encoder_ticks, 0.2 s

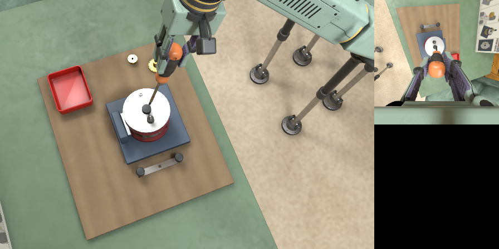R joints -56 116 64 82 -103 -104 71, 766 85 1119, 29 3 -96, 93 -27 27, 31. Torso joints 589. Base. Camera 941 377 1752, -21 -25 -95, -88 48 7
1406,3368,2775,2984,873,863,2860,31,589,0,0,2048

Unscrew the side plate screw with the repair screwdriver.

1481,3386,2823,2881,823,813,2735,0,589,0,0,2048
